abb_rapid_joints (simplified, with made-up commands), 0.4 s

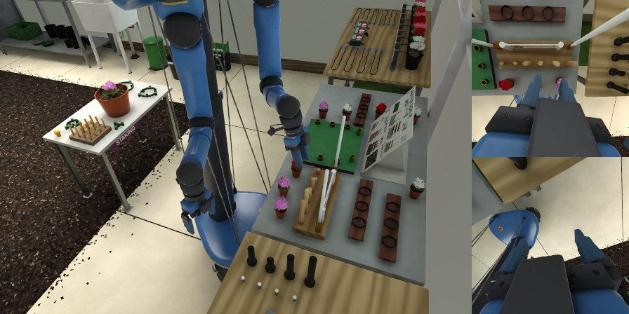R joints 52 -8 114 0 -105 -52, 266 -453 220, 0 0 -100, 0 -100 0, 94. L joints -45 9 104 -13 -102 46, 429 -65 285, 29 3 -96, 8 -100 0, 38. Torso joints 833. Base. Camera 840 -866 1097, -51 55 -66, 78 63 -8
T_ROB_R: MoveAbsJ [51.7,-8.4,113.6,0.0,-105.2,-51.7], v10, fine, tool0;
T_ROB_R: g_MoveTo 94.0;
T_ROB_L: MoveAbsJ [-45.0,9.3,103.8,-13.1,-101.8,45.6], v10, fine, tool0;
T_ROB_L: g_MoveTo 38.4;
Set_torso [832.7];
Set_base [0.0,0.0,0.0];

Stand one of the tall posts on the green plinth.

T_ROB_R: MoveAbsJ [51.6,-8.5,113.8,0.0,-105.2,-51.6], v30, fine, tool0;
T_ROB_L: MoveAbsJ [-44.9,9.1,104.1,-13.0,-101.8,45.6], v20, fine, tool0;
T_ROB_L: g_MoveTo 38.8;
Set_base [0.9,-10.0,0.1];
